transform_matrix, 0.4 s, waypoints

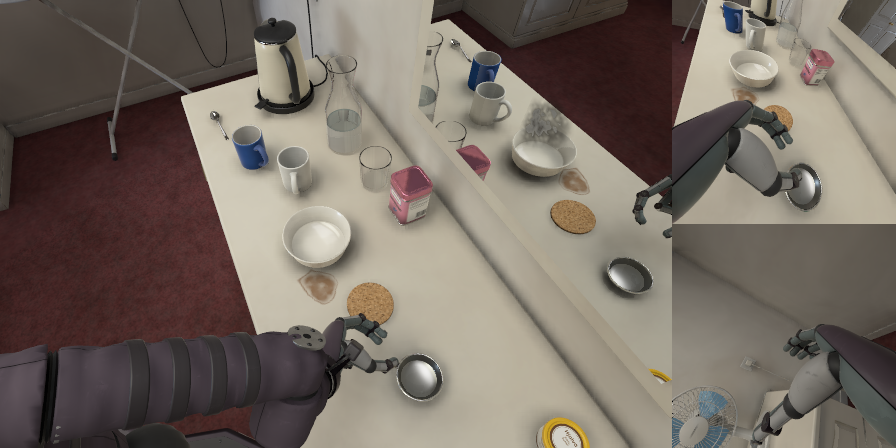R 632 -290 171, 58 81 9, 81 -57 -12, 114, tips 15 -24 137, 21 109 141, 4 109 141, -13 110 136, -28 111 118. L 320 488 111, 67 36 -65, 65 -70 29, 38, tips 15 -15 139, 23 -69 141, 7 -68 140, -9 -32 70, -22 -32 63. Camera 353 266 796, -25 52 -82, 93 37 -5
right matrix: 0.045 0.811 0.584 0.632 -0.147 -0.572 0.807 -0.290 0.988 -0.122 0.094 0.171; gripper: 0.114; thumb: 0.015 -0.024 0.137; index: 0.021 0.109 0.141; middle: 0.004 0.109 0.141; ring: -0.013 0.110 0.136; little: -0.028 0.111 0.118
left matrix: 0.347 0.655 0.672 0.320 0.621 -0.697 0.359 0.488 0.703 0.293 -0.648 0.111; gripper: 0.038; thumb: 0.015 -0.015 0.139; index: 0.023 -0.069 0.141; middle: 0.007 -0.068 0.140; ring: -0.009 -0.032 0.070; little: -0.022 -0.032 0.063

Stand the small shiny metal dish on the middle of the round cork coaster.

right matrix: 0.044 0.811 0.583 0.632 -0.147 -0.572 0.807 -0.290 0.988 -0.121 0.094 0.172
left matrix: 0.337 0.714 0.614 0.312 0.674 -0.638 0.372 0.482 0.657 0.289 -0.696 0.089; thumb: 0.015 -0.016 0.139; index: 0.023 -0.068 0.140; middle: 0.007 -0.069 0.140; ring: -0.009 -0.032 0.069
